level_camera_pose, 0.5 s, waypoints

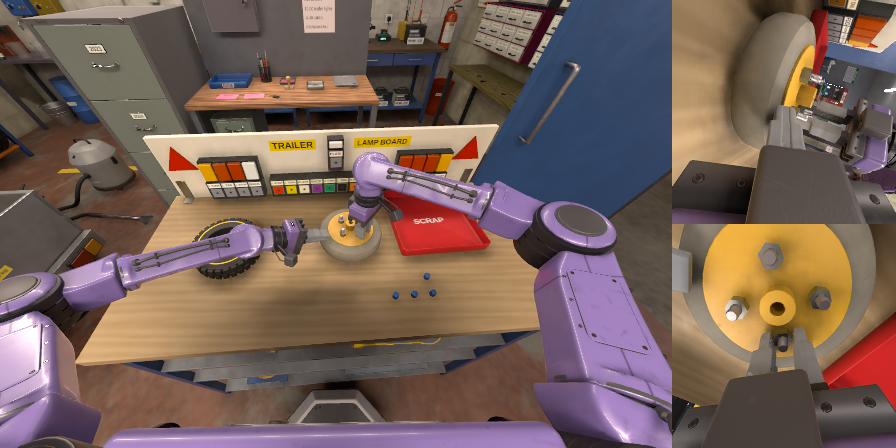R 78 496 418, 0 100 0, 59 0 81, 22. L -34 503 411, 85 36 39, 33 -93 15, 0. Base. Head -1 48. Camera 569, 0 74 67, 100 0 0
R519624355500600500559500581022 L492626353585536539533407515000 B500500500 E500500

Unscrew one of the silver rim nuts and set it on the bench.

R518624354500600500594500466022 L492627353584539537535408516000
